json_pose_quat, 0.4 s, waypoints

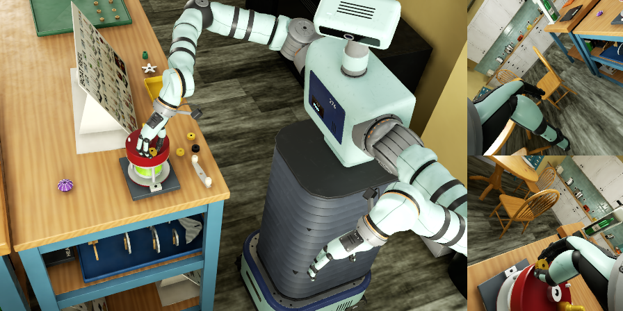R 584 -73 154, -1 0 -100, 94 33 -1, 16, tips 13 28 104, 20 55 105, 5 57 105. L 356 449 248, 0 0 -100, -100 0 0, 81, tips 13 10 103, 18 -89 104, 3 -90 105. Base. Camera 842 876 1188, -32 -61 -73, -92 39 8
{"right": {"position": [0.584, -0.073, 0.154], "rotation": [0.005, -0.577, -0.816, 0.004], "gripper": 0.016, "thumb": [0.013, 0.028, 0.104], "index": [0.020, 0.055, 0.105], "middle": [0.005, 0.057, 0.105]}, "left": {"position": [0.356, 0.449, 0.248], "rotation": [0.002, 0.708, -0.707, 0.000], "gripper": 0.081, "thumb": [0.013, 0.010, 0.103], "index": [0.018, -0.089, 0.104], "middle": [0.003, -0.090, 0.105]}, "base": [0.000, 0.000, 0.000]}

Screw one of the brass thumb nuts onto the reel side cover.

{"right": {"position": [0.584, -0.072, 0.155], "rotation": [0.003, -0.890, -0.456, 0.002], "gripper": 0.001, "thumb": [0.012, 0.036, 0.101], "index": [0.020, 0.050, 0.103], "middle": [0.005, 0.051, 0.103]}, "left": {"rotation": [0.001, 0.707, -0.707, 0.000]}}
